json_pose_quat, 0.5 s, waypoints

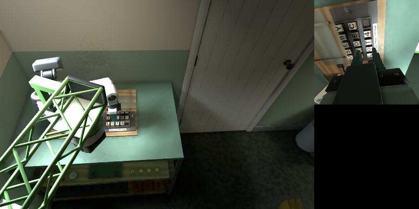R 651 64 113, 0 0 -100, -90 -43 0, 33. Base. Camera -30 -364 1266, 59 14 -79, 31 -95 6
{"arm": {"position": [0.651, 0.064, 0.113], "rotation": [0.001, -0.846, 0.534, -0.001], "gripper": 0.033}, "base": [0.000, 0.000, 0.000]}

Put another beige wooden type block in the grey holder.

{"arm": {"position": [0.613, 0.251, 0.112], "rotation": [0.000, -0.912, 0.411, 0.001]}}
